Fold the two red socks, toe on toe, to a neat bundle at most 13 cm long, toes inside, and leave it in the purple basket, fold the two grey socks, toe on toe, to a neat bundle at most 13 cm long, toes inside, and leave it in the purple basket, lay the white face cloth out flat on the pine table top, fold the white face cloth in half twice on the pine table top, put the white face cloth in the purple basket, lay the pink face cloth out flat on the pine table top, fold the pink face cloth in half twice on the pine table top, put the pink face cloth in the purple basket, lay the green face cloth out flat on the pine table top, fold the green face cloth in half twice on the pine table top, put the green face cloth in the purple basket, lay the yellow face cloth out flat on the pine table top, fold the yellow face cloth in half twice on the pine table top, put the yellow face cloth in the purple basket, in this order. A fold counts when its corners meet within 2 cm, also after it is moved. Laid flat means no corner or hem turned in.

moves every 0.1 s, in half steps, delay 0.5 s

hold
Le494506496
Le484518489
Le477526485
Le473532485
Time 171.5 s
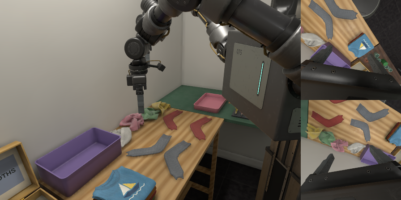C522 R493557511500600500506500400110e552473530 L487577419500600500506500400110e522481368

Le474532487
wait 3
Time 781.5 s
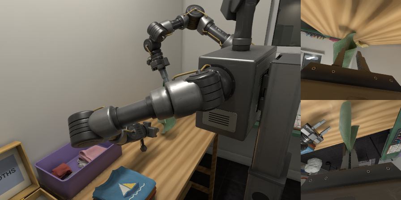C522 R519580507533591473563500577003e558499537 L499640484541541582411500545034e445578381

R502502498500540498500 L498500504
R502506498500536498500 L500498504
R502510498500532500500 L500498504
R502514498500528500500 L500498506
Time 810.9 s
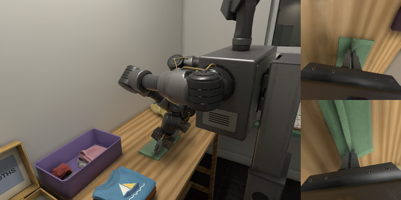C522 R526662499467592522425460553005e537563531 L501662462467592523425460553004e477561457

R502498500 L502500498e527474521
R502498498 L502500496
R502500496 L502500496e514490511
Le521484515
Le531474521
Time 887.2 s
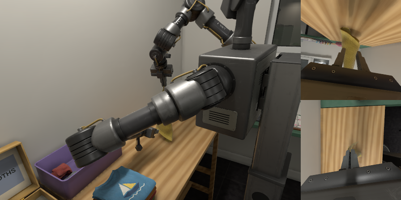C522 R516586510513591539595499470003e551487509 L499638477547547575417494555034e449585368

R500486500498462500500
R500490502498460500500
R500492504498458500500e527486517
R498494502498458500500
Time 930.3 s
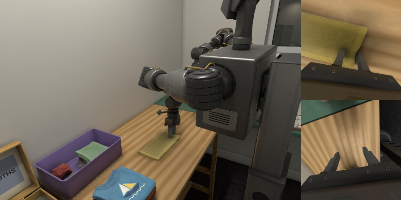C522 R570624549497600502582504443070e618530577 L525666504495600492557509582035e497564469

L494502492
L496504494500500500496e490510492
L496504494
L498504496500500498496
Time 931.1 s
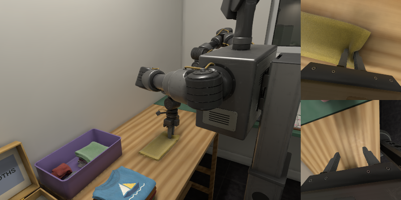C522 R570624549497600502582504443070e618530577 L523666501495600493557509582019e493564467

hold
L500504498500500498497
hold
L500504500500500500497
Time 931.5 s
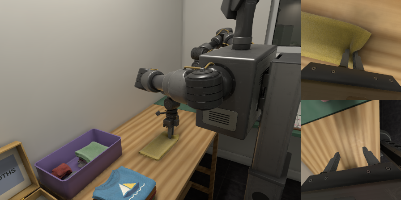C522 R570624549497600502582504443070e618530577 L523666501495600493557509582013e493565467

hold
hold
hold
L496496494502500498500
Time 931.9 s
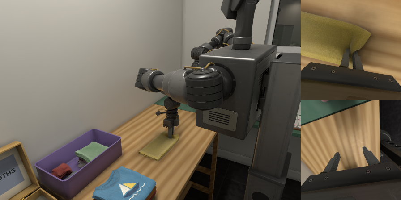C522 R570624549497600502582504443070e618530577 L523665501495600493557509582012e493565467

L492486490504500496500
L489476484506500494497
L487468482506500494500
L485464479506500496500
L485462477506500496500
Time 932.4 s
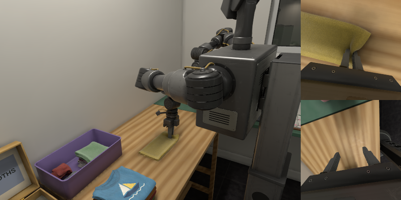C522 R570624549497600502582504443070e618530577 L523665501495600492557509582011e493565467

L483462473508500494500
L479458471512500490500
L477458467514500489500
L475456463516500489500
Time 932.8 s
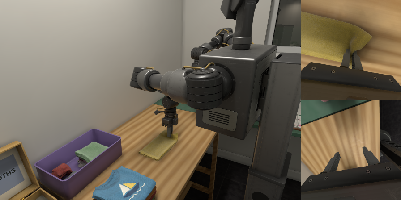C522 R570624549497600502582504443070e618530577 L521661498498600496557505582008e486562463

L475458463516500489500
L475462463514500489500
L475470463514500491500
L473478463512500490500e450490430
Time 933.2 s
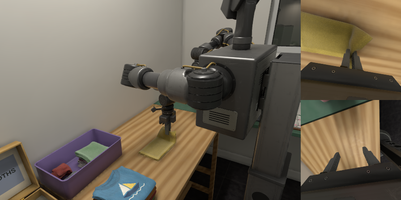C522 R570625549497600502582504443070e618530577 L518654493501600502558498582008e476557457

L473484463512500490500
L473490461512500490500
L472506457514500491500
L470520457514500491500
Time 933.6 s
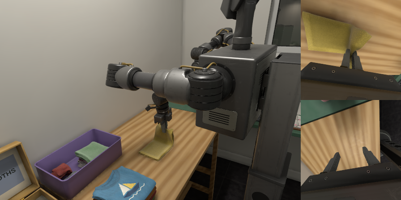C522 R570624549497600502582504443070e618530577 L513645486509599513557485581008e463553443

L470534455514500489500
L470538457514500489500
L473538459512500492500
L477536465508500494500
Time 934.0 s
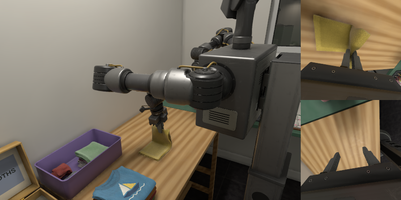C522 R570624549497600502582504443070e618530577 L508642479515597521556474579008e453552429

L481534471506500496500
L481532475506498496500
L485526481506498496500
L491522486
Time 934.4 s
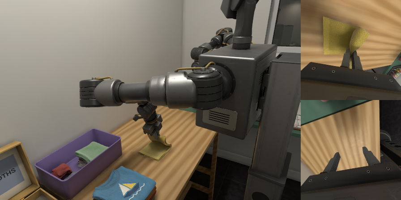C522 R570624549497600502582504443070e618530577 L502647471521593531553463576008e446561409

L494516490
L494514490502500500500
L494512492
L496510494502500498500
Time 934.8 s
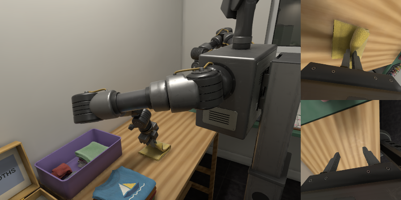C522 R570624549497600502582504443070e618530577 L498654464524591535552458574008e444568396

L498506496
hold
hold
hold
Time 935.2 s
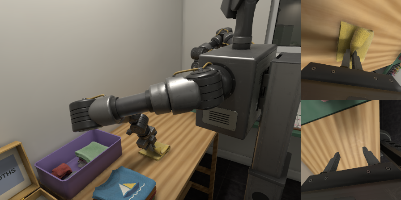C522 R570624549497600502582504443070e618530577 L496658462525590537551456574008e444571390

L502494504e499488514
L504488506498500502500e497484522
L506482510
L510480512496500502500
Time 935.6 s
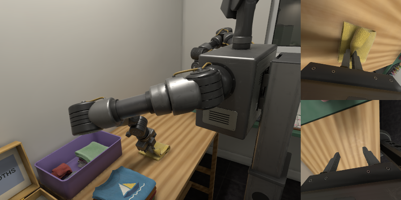C522 R570624549497600502582504443070e618530577 L495659461526589538551455573008e444572388

L510480512
L508486508498502502500
L502496504500500500500
L500506500502500498500
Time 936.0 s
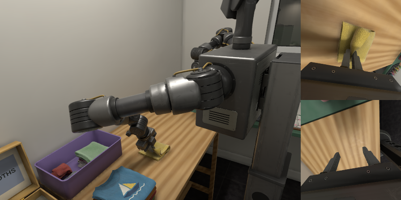C522 R570624549497600502582504443070e618530577 L496658462525589537551455573008e444571390

L498516496504500496500
L498518496
L498518496504500498500
L498514498504500498500
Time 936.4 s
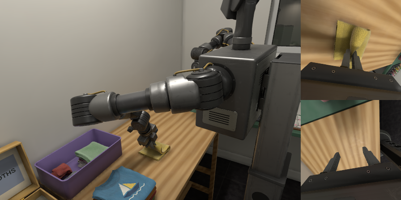C522 R570624549497600502582504443070e618530577 L497655464524590535552457574008e444568395

L498510498504500498500
hold
hold
hold
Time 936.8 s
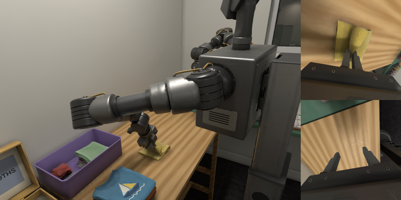C522 R570624549497600502582504443070e618530577 L497657464525589537551455573008e444570393

L502494502498500502500
L504486506496500502500
L508480510496500504500
L508476510494500504500
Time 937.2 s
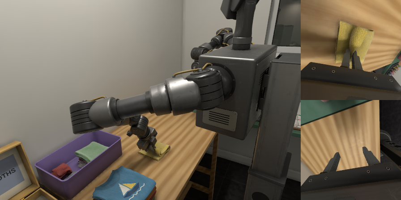C522 R570624549497600502582504443070e618530577 L497659463526588539551453572008e444573390

L510474510494500504500
L510474512494500504500
L509478514494500504500
L509478514494500504500
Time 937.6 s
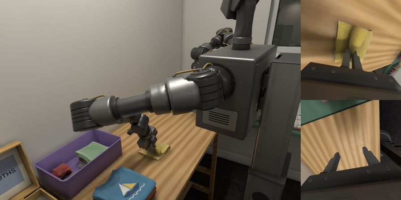C522 R570624549497600502582504443070e618530577 L497657464525589537551455573008e444571392

L511478516494500504500
L513480516494500504500
L513482516494500504500
L510488512496500504500
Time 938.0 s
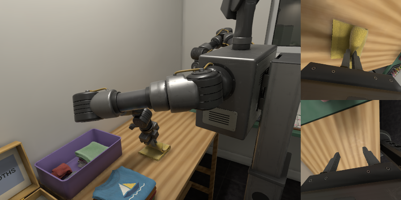C522 R570624549497600502582504443070e618530577 L499653466523591534553459575008e444567399

L502496504498500502500
L496506496502500498500
L490514488
L489516484504500498500
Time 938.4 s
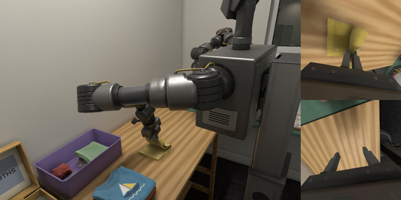C522 R570624549497600502582504443070e618530577 L501649469520593530553464576008e445563407

L489518482504500498500
L491520484504500496500
L491520486506500496500e495516462
L491520486506500496500
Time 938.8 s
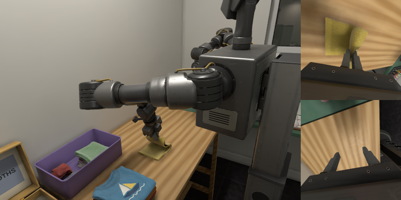C522 R570625549497600502582504443070e618530577 L502648470520593530553464577008e446561410

L489520486506500496500
L491522486506500496500
L492520490506500496500
L494518492506500496500
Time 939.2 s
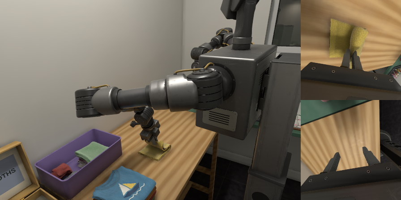C522 R570624549497600502582504443070e618530577 L499652467522592532553461576008e445565403

L498514494504500496500
L498510496504500496500
L498506498
hold
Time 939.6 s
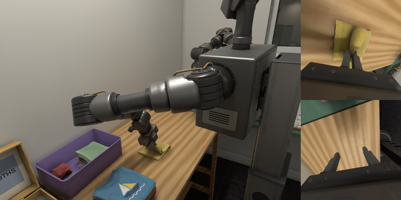C522 R570624549497600502582504443070e618530577 L498656464524590536552457574008e444569396

hold
hold
L500502500504500498500
L500504500508500496500
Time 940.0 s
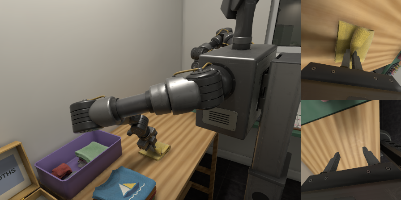C522 R570624549497600502582504443070e618530577 L497659463526588538551453572008e444572391

L500506500508500494500
L500506500508500494504
L500504500
L498500498502500498514
L498498496
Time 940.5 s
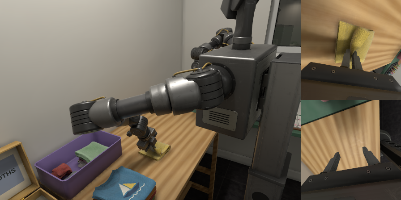C522 R570624549497600502582504443070e618530577 L497659463527588540550452572008e444573389

L496498494
L494498490500500502500
L492498488498500502503
L489496484496500502500
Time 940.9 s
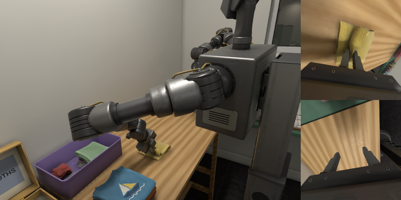C522 R570624549497600502582504443070e618530577 L497660463530585544549447569019e445575385

L487496480496500502500
L487494480496500504500
L487494480494500504503
L487490480492500506500
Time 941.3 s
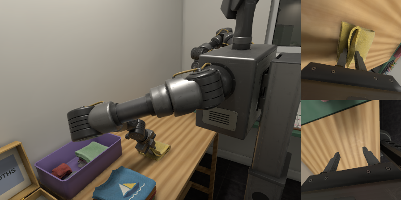C522 R570624549497600502582504443070e618530577 L496660462529585543549448570027e445575384

L487488478488500508500
L487482482486500509500
L489478486484500511506
L496466494482500511500
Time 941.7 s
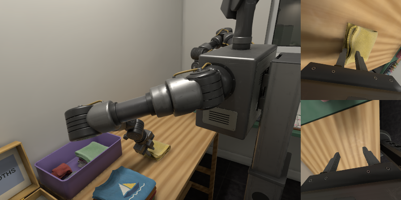C522 R570624549497600502582504443070e618530577 L493659458528587541550450571030e444573381

L502454502480500513504e495440578
L506450508480500513500e501432590
L506454508480500513500
L504472504486500509500
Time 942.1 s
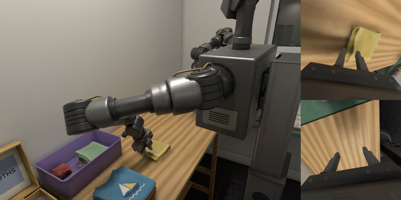C522 R570624549497600502582504443070e618530577 L490656454523591534552459575035e443568382

hold
hold
R498498498
L500500500
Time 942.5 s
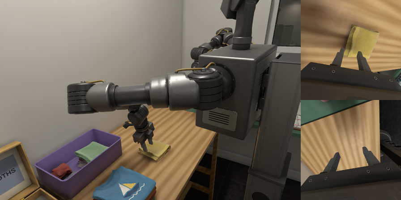C522 R570624549497600502582504443070e618530577 L491648454515596522555474579040e442558395

L502504502500500500503
L502514504498500502500
L502524506498500502506
L502532508
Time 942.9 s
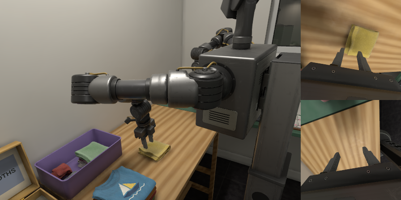C522 R570624549497600502582504443070e618530577 L491645455512598517556479580040e443553403

L504538510498500500503
L504540510498500502500
L504540510498500502503
L504538508498500502500
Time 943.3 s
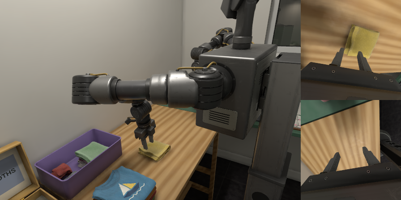C522 R570624549497600502582504443070e618530577 L491647455511598517556480580046e444554404

L502534504
L500528502
L500526500
L500524500
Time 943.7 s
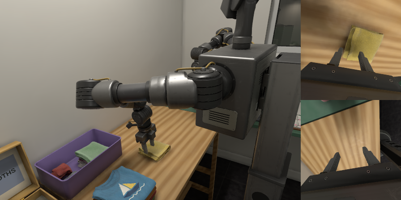C522 R570624549497600502582504443070e618530577 L492654457510598515556482581052e445559407

L500520500
L500516500
L500510500
hold
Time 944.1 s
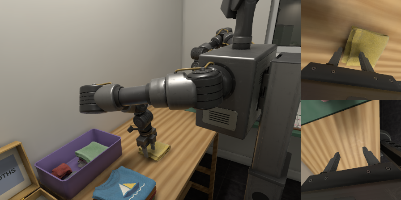C522 R570624549497600502582504443070e618530577 L492661458510598514556483581052e446565409

L500504498
hold
hold
L500502500500500500496
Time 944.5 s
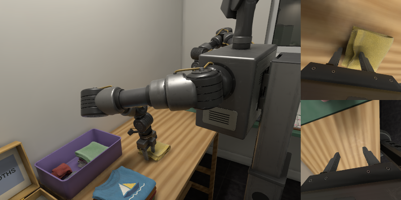C522 R570624549497600502582504443070e618530577 L492665458510598514556482581052e447568409

L502502502502500498500
L504502504504500496496
L504502504504500496496
L504502506506500496500
L504502506506500496496
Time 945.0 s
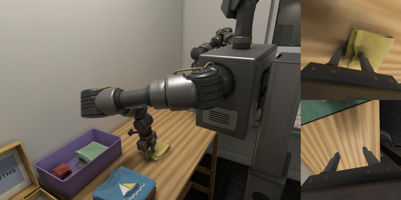C522 R570624549497600502582504443070e618530577 L492665458510598515556482581052e447568409

L506502506
L504500506504500498496
L506500508
L504500506502500498496
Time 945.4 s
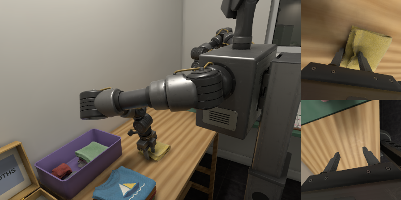C522 R570624549497600502582504443070e618530577 L493665459512598518556478580044e446569407

L506500506
L504500504500500500496
L504500506
L504500504500500500496
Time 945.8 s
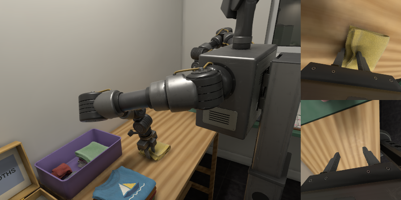C522 R570624549497600502582504443070e618530577 L493665460514597521555475579036e446570405

hold
L502500502498500500496
hold
L500502500500500500496
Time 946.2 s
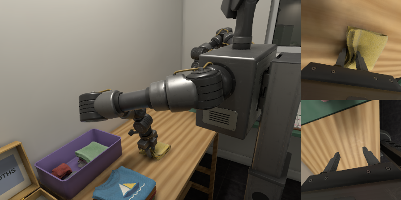C522 R570624549497600502582504443070e618530577 L494665461514597522555474579028e446570405

Le500494504
L500502498500500500496
hold
L500502498498500500496
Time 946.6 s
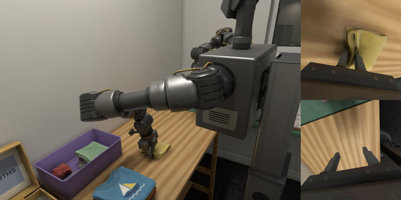C522 R570624549497600502582504443070e618530577 L495664462515597521555474579021e446570406

hold
hold
hold
L498502500500500500496
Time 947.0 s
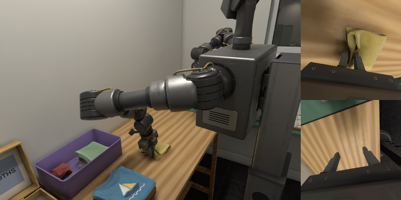C522 R570624549497600502582504443070e618530577 L495664462515596522555474579018e446569407

L500498500
L500492500498500502505
L502482502496500504500
L504476506494500504500
L504470506
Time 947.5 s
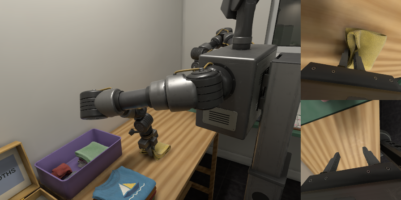C522 R570624549497600502582504443070e618530577 L495664462515597521555474579017e446569407

L506468506496502502500
L506464508494502504500
L506460510492500506500
L508454512490500506500
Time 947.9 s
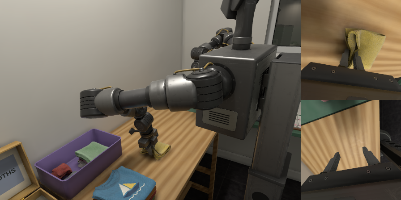C522 R570624549497600502582504443070e618530577 L495663462514597520555475580015e447568409

L509450514490500506500
L509446514490500508500
L508446512490500508500
L504444510490500506500
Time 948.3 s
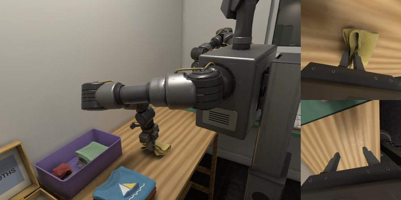C522 R570624549497600502582504443070e618530577 L496657464512598517556479580015e447562414

L496440508492500506500
L492440506494500506500
L490444504494498504500
L492460504494498502500
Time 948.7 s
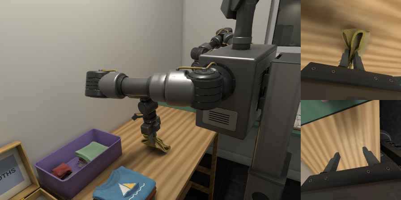C522 R570624549497600502582504443070e618530577 L497647466508599511557487581015e450553423

hold
L498494500500500502505
hold
hold
